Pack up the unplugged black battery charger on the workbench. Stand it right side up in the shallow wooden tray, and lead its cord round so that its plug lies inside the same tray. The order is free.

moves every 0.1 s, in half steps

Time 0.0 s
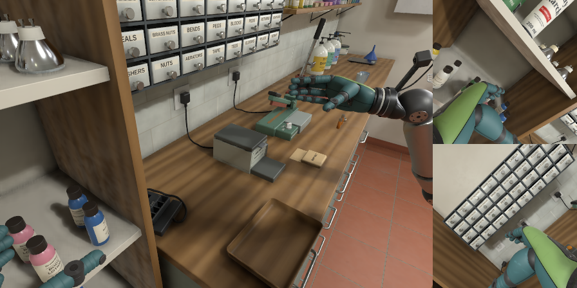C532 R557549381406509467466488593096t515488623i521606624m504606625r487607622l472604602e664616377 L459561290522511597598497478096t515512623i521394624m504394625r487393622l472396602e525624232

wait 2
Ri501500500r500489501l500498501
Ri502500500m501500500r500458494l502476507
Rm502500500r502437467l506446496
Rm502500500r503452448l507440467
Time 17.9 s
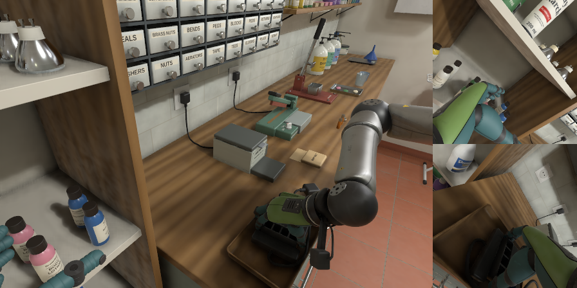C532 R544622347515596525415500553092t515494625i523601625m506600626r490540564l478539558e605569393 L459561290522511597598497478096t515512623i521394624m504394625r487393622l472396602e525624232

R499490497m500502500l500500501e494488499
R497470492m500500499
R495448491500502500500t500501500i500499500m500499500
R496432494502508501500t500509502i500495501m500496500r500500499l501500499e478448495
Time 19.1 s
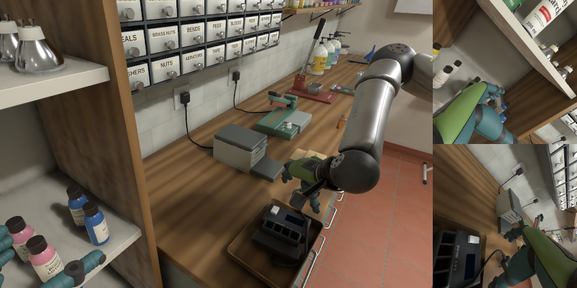C532 R561608368524594525460486591093t515493625i523600625m506601625r490540566l478539560e607534396 L459561290522511597598497478096t515512623i521394624m504394625r487393622l472396602e525624232

R542502559508542506500e516450498
R535502550507534503500e512460497
R527500538506526502500e512474498
R519500526504520502500e512490503
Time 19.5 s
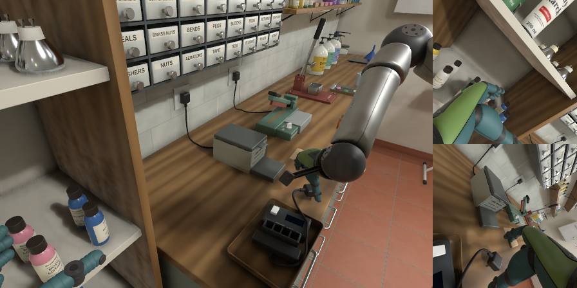C532 R569609379527594523486480597093t515493625i523600625m506601625r490540566l478539560e611526396 L459561290522511597598497478096t515512623i521394624m504394625r487393622l472396602e525624232

R512500518502512501500
hold
R502500501
hold
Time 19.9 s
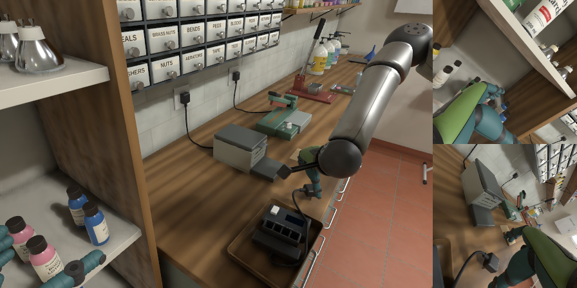C532 R571609381527594522492480598093t515493625i523600625m506601625r490540566l478539560e612525397 L459561290522511597598497478096t515512623i521394624m504394625r487393622l472396602e525624232

hold
R505518504t500505500i500495500m500494500
R510536507t500510500i500489500m500489500
R512542507t500510500i500489500m500488500
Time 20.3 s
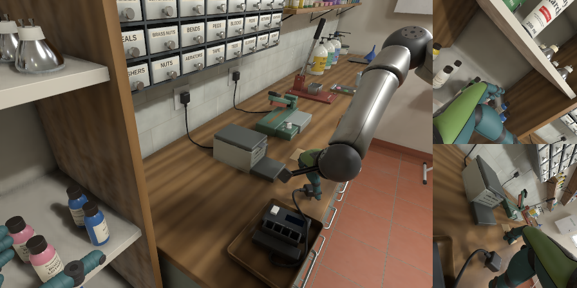C532 R572612382528594522491480598081t515499625i523594626m506595625r490540566l478539560e612528397 L459561290522511597598497478096t515512623i521394624m504394625r487393622l472396602e525624232

R512542507t500510500i500489500m500488500
R510538507t500510500i500496500m500495500
R508530506t500503500i500496500m500495500
R505518504t500502500i500496500m500497500
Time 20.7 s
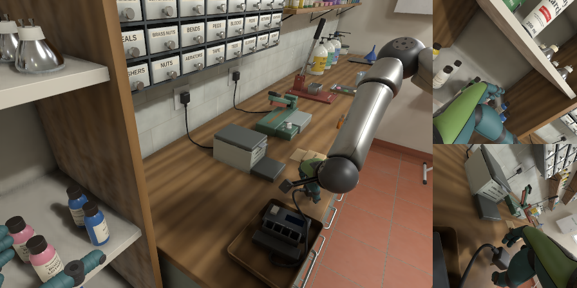C532 R574620383528594522491480597060t515510625i523585626m506584625r490540566l478539560e612533398 L459561290522511597598497478096t515512623i521394624m504394625r487393622l472396602e525624232

Rt500502500m500497500e496498498
hold
Rt500499500
Rt500506499i500496499m500496499r500500498l501500499
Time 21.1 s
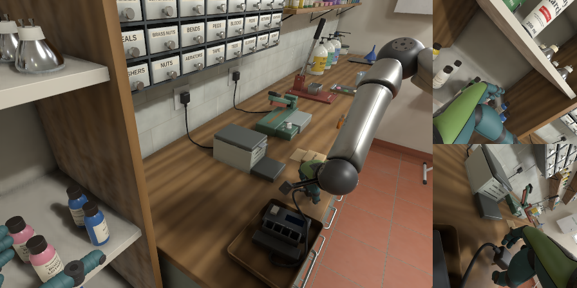C532 R574621384528594522491480598056t515511625i523581626m506581625r490540566l478539560e612533398 L459561290522511597598497478096t515512623i521394624m504394625r487393622l472396602e525624232

Rt500503500i500495500m500495500r501500500l501500500
Rt500504500i500495500m500495500
Rt500504500i500495500m500496500r500500501
Rt500504500i500495500m500495500
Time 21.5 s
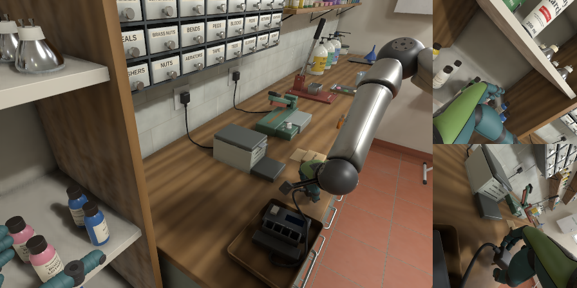C532 R574621384528594522491480597043t515517625i523574625m506575625r490540566l479539560e612533398 L459561290522511597598497478096t515512623i521394624m504394625r487393622l472396602e525624232

Rt500504500i500495500m500495500
Rt500504500i500495500m500495500
Rt500505500i500495500m500495500
Rt500505500i500495500m500495500
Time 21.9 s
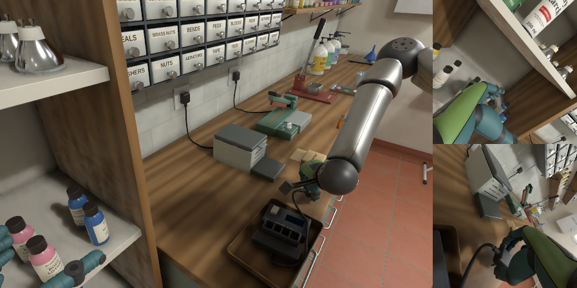C532 R574621384528594522491480597035t515520625i523569626m506569625r490540566l479539560e612533398 L459561290522511597598497478096t515512623i521394624m504394625r487393622l472396602e525624232

Rt500505499i500498499m500499499
Rt501513497i500495498m500495498r500500497l500500498
Rt501522494i499491497m500491496
R500496500t501523494i499489498m500490497r500500497l501500497
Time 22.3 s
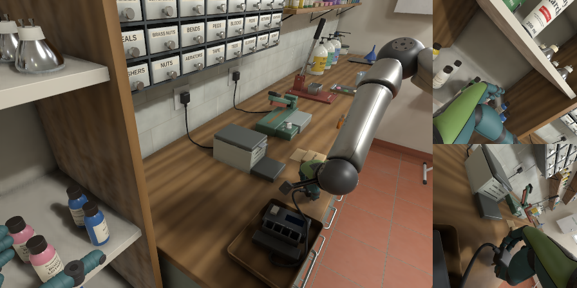C532 R574621384528594522491480598032t515522624i524569625m507569625r490540564l479539558e612533398 L459561290522511597598497478096t515512623i521394624m504394625r487393622l472396602e525624232

R494476499500496500500i499488497m499489496r500500497
R486456498502488501500t502522494r500500497l501500497
R470450494501474503500r500500497
R455456489498460504500i498488497r500500497l500500498
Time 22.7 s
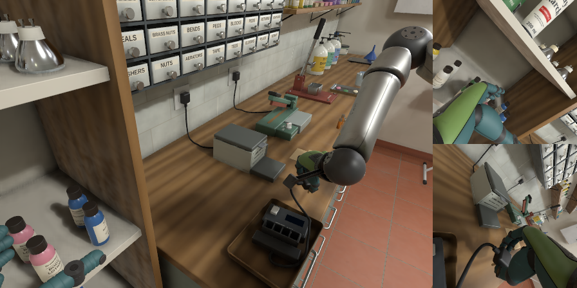C532 R569613383523594526478479595031t516522624i524568625m506569625r490540560l479539555e613527398 L459561290522511597598497478096t515512623i521394624m504394625r487393622l472396602e525624232

R445468485498452504500r500501497l500500498e506460492
R442476484498448504500
R440482483498446504500r500501498l500501498e520496509
R439482485498446506500e534524523
